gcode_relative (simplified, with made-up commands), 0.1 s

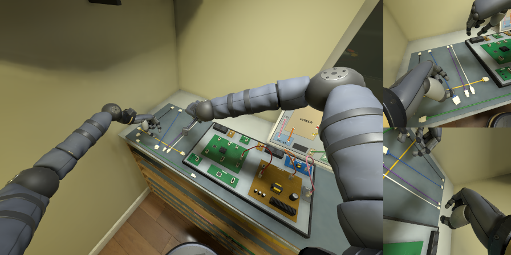R 652 -94 147, 35 -33 -88, 81 58 10, 12, tips 15 28 125, 15 66 126, 6 43 74, -10 40 66, -21 39 59. L 635 111 90, -29 -39 -87, -81 58 1, 14, tips 15 -26 125, 15 -67 125, 6 -44 74, -10 -40 66, -22 -39 60. Base. Camera 131 -9 625, 70 -8 -71, -11 -99 0

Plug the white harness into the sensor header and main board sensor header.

T1 G91 G1 X14.6 Y-4.7 Z-12.6 A-2.9 B-1.5 C1.8 S12.0
T2 G91 G1 X0.7 Y-4.5 Z-3.5 A-0.8 B0.5 C-0.6 S13.8
